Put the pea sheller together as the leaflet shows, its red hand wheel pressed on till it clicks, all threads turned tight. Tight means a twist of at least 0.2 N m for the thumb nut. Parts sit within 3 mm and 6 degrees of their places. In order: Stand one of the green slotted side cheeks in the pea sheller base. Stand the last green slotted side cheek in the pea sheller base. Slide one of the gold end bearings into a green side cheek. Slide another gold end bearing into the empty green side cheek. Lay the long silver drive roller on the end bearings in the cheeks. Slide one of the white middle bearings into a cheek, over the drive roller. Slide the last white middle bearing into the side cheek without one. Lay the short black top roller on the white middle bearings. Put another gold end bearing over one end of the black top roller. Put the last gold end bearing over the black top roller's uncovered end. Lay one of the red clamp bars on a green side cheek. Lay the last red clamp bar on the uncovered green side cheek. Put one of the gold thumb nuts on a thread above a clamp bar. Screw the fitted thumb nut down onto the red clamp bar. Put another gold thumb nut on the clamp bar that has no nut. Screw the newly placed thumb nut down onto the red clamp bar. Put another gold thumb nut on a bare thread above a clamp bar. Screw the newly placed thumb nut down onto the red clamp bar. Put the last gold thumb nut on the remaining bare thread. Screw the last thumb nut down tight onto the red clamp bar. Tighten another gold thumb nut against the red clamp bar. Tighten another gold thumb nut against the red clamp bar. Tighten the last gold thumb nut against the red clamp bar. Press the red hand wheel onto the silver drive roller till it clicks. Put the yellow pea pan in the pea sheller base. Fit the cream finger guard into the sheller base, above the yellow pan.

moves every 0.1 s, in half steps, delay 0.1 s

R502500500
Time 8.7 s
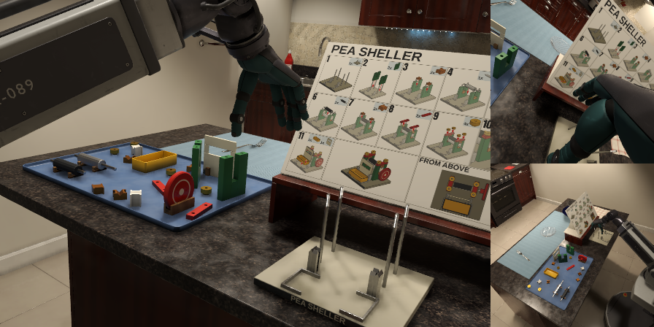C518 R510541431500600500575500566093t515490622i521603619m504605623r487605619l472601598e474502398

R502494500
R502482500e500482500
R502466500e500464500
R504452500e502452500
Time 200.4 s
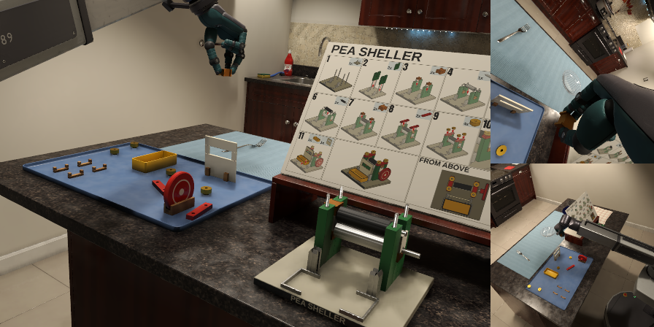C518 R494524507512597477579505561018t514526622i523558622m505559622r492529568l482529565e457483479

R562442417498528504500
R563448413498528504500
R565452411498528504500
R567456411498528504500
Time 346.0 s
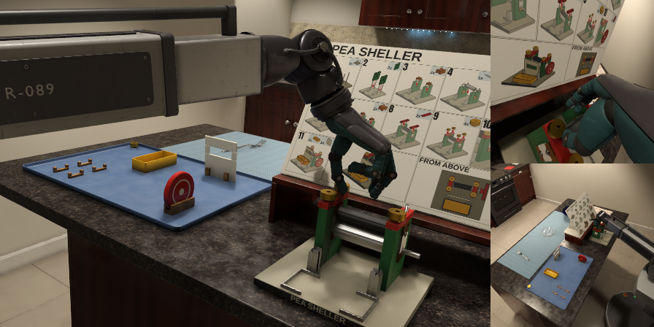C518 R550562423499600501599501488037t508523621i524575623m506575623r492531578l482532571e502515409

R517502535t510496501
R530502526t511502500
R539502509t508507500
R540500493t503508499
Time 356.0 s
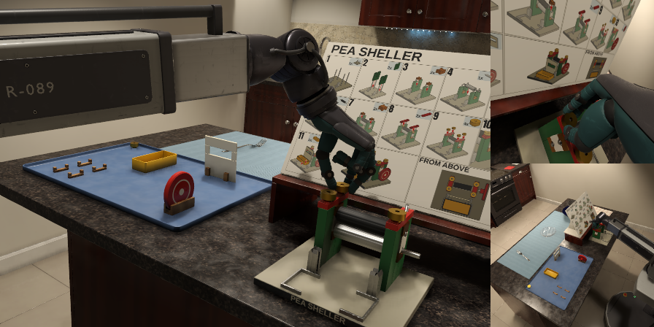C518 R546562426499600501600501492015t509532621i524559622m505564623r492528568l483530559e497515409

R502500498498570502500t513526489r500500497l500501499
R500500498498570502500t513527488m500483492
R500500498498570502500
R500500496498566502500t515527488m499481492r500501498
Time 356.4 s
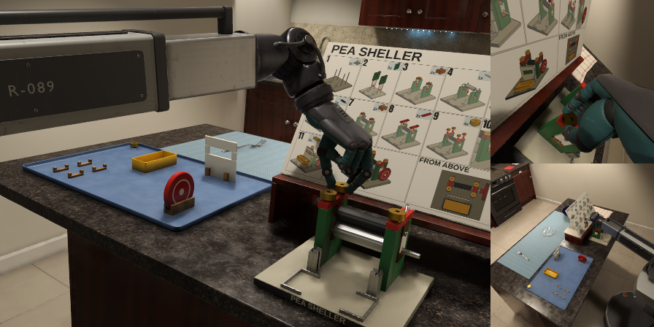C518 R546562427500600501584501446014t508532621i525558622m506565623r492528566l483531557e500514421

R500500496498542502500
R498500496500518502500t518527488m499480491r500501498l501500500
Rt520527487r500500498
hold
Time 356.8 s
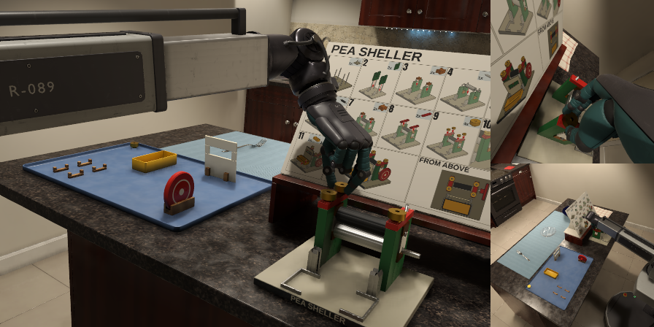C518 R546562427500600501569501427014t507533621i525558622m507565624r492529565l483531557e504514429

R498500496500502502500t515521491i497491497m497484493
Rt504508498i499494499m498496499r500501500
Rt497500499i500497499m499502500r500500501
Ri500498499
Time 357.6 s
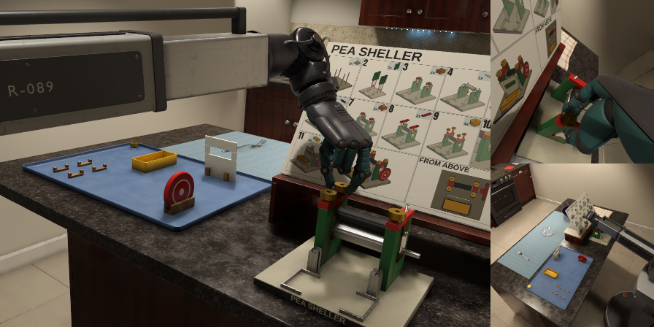C518 R546562426499600501568501427020t507530620i526562623m507567623r492529565l483531557e504514429

Rt505491501i498514500m499508500r499501506l499500508
Rt506493501i497514500m499505499l499500506
Rt505496500i498506500l499501509
Rt503499501i499500501r500501503
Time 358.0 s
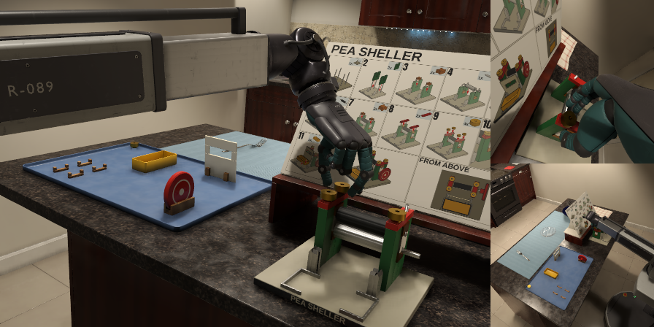C518 R545562426499600501568501427039t512521621i524576622m507574623r492529571l482531563e504514429

Rr500501503l500501506
Rt501500500r500501503
Ri500499500r500501503
Rt501500500r500501503l500501502
hold
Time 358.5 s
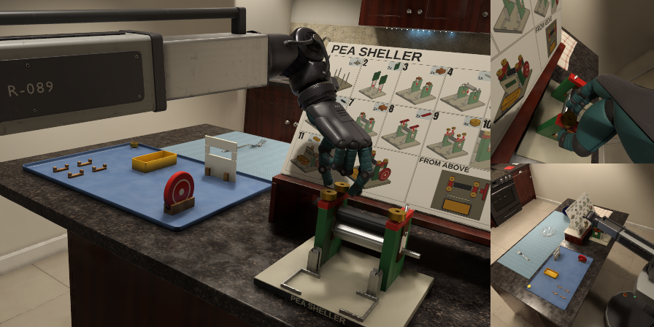C518 R546562426499600501568501427038t515521622i524574623m507574623r492531577l482532569e504514429

R502498500
R502484500
R502468500
R502460502
R502460502
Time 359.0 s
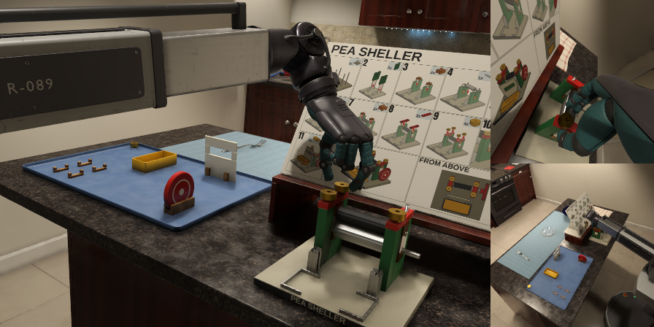C518 R546559426499600501568501427038t515521622i524574623m507574623r492532578l481532570e504511429

R502476500
hold
R502500500
hold
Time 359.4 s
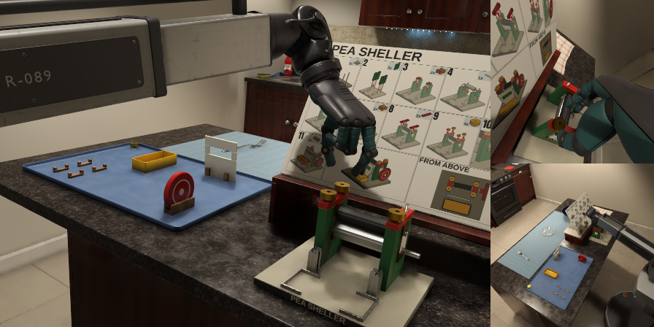C518 R546553426499600501568501427038t515521622i524574623m507574623r492532578l482532570e505507429

B500501500
B503508500
B508521500
B513536500
B517547501
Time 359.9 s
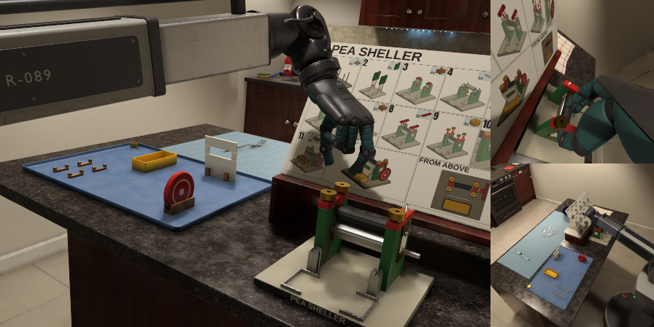C518 R545553429499600501568502427038t515521622i524574623m507574623r492532578l481532570e503507432

B519553501
B519552500
B517547500
B513536500
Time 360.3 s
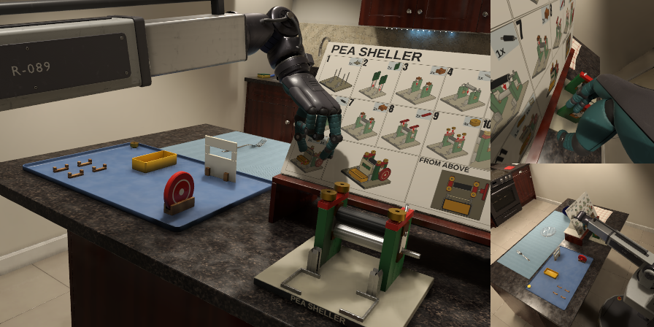C518 R536554451499600501568501427038t515521622i524574623m507574623r492532578l481532570e495507453

B508522500
hold
hold
hold
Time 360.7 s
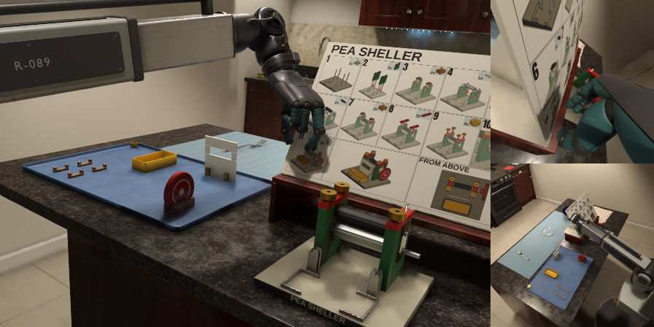C518 R532554461499600501568501427038t515521622i524574623m507574623r492532578l481532570e491507463

hold
hold
hold
hold
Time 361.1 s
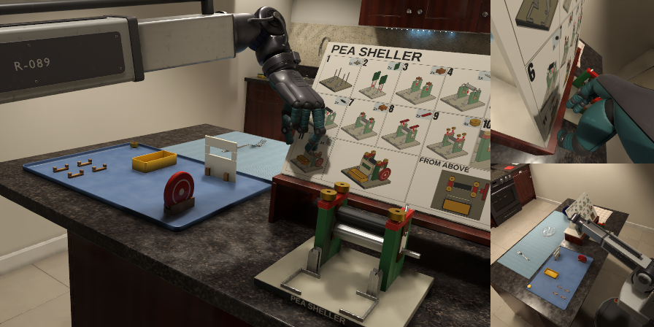C518 R532553460499600501568501427038t515521622i524574623m507574623r492532578l481532570e491507463

R498494502500490500500t500502500i500497500
R491490509500478500500t500501500
R479488516498468500500t501509498i500494499m500496499r500499498l501500499
R472490522498462500500t500501500i500499500m500499501r499500500l501500501
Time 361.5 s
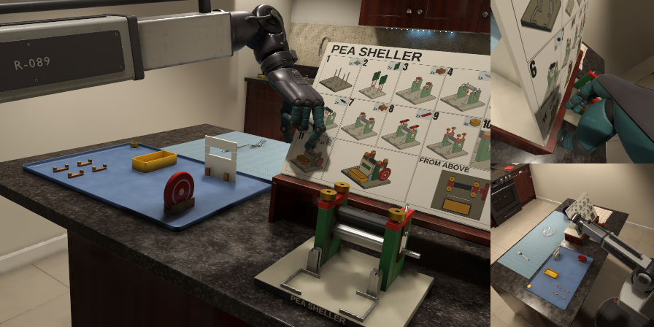C518 R531552461499600501573501432036t515522622i524572623m507574623r492532578l482532570e489506462

R464494529498460502500t500501500m500501500
R458498533500462502500i500502500m500499501l500500501
R455502536500462500500m500498500
R453504538498460500500r500500499
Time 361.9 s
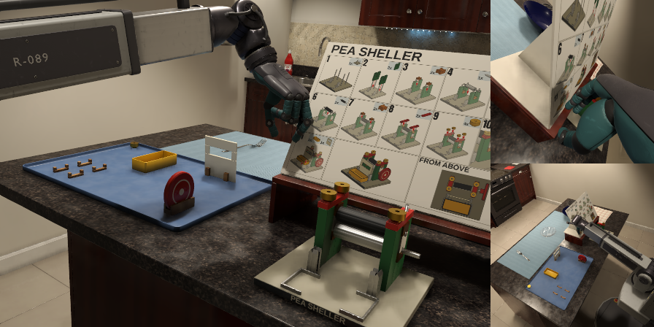C518 R523551467498600499589501455032t515525622i524570623m507573623r491532579l482532571e479505461

R449504542498460500500
R449506544500462500500
R449508544500462500500
R449510544500460502500
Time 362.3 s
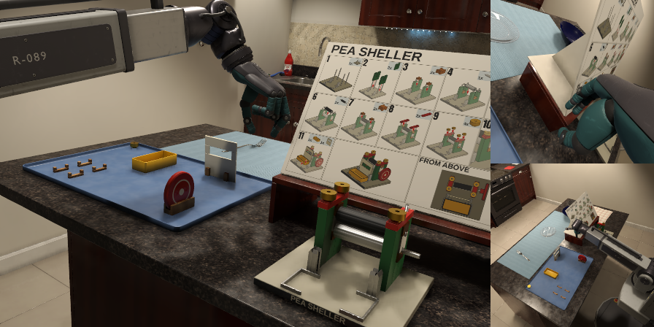C518 R513552475499600497598500481032t515525622i524571623m507571623r491532578l481532571e467506461

R449510546498460502500
R447512546498460500500
R448512548500460500500
R448512550500462500500
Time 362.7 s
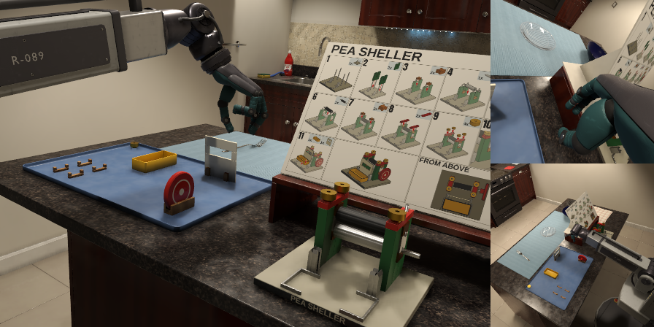C518 R502554485500600495599500510032t515525622i524571623m507571623r491532578l481532571e458508462

R450514550500462500500
R450516550500460500500
R452516552500460500500
R452514554500460500500
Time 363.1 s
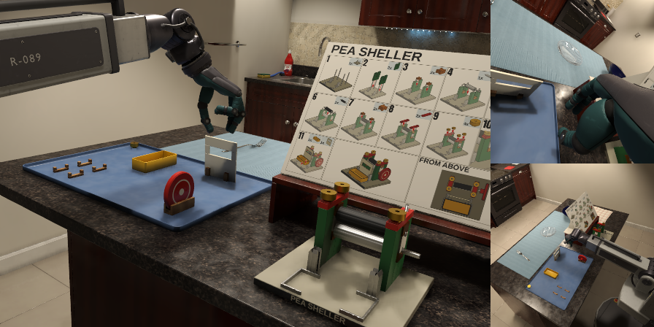C518 R490557495502600495593500538032t515525622i524571623m507571623r491532578l481532571e450511465

R452514554500462500500
R452516554500462500500
R452518556500460500500
R454518556500460500500
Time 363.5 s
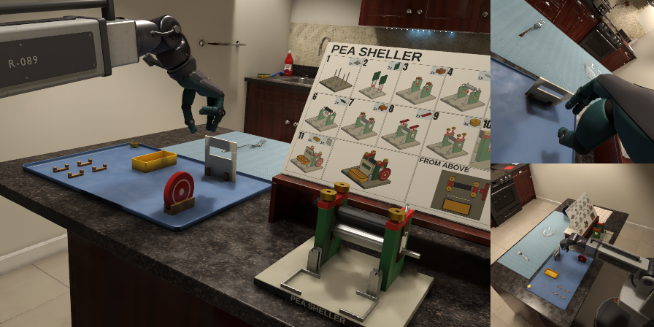C518 R480560507505600494578500562032t515525622i524571623m507571623r491532578l481532571e444513469

R454516558500460500500
R454516558500460500500
R456518560500460498500
R456518560500460498500
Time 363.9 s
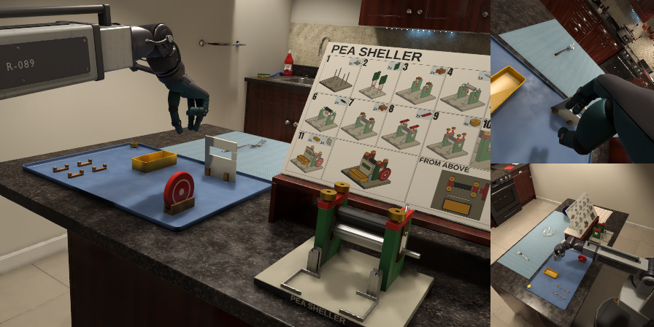C518 R470563519507600495557500582032t515525622i524571623m507571623r491532578l481532571e440516475

R457518562500462500500
R457518564500462500500
R459518563502460500500
R459518563502460500500
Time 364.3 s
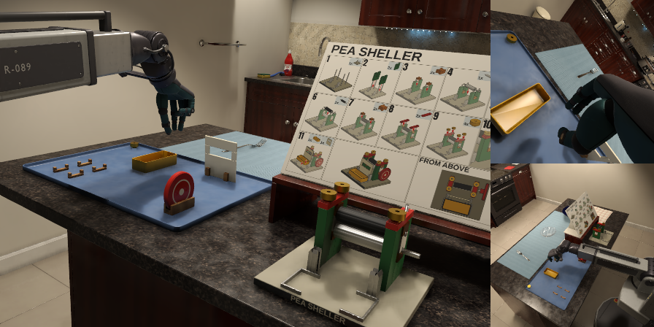C518 R460567532510599497532500595032t515525622i524571623m507571623r491532578l481532571e438519484

R461520561502460500500
R461520563500460500500
R459518565500460498500
R461518565502462498500
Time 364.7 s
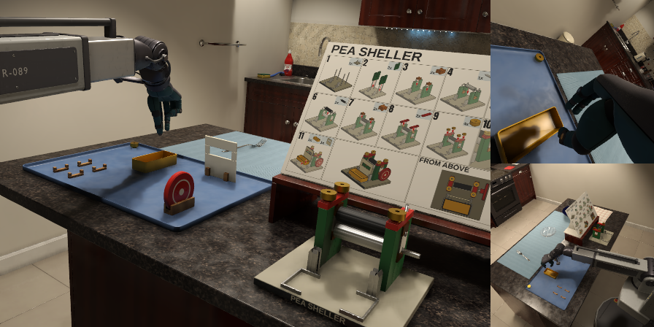C518 R451571545512599500503499600032t515525622i524571623m507571623r491532578l481532571e437522494

R461520563502462500500
R463520563502460500500
R463520563502460500500
R465520563502460500500
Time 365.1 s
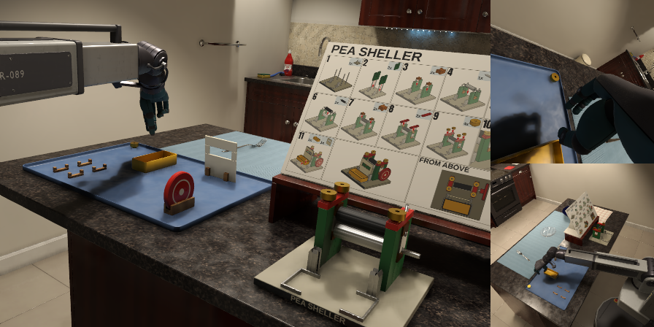C518 R442575559513599504475499597032t515525622i524571623m507571623r491532578l481532571e436526507

R465520561502460500500
R466520559502462500500
R470518554502462498500
R472518552502460498500
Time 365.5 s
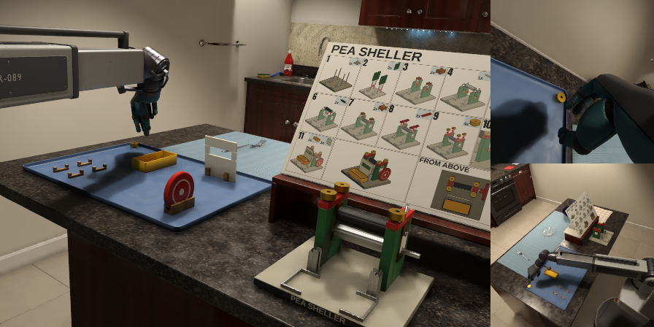C518 R434579572513599509449499586032t515525622i524571623m507571623r491532578l481532571e436529522

R475518546502460500500
R479518538502462500500
R486514525502468500500
R493510515502474500500
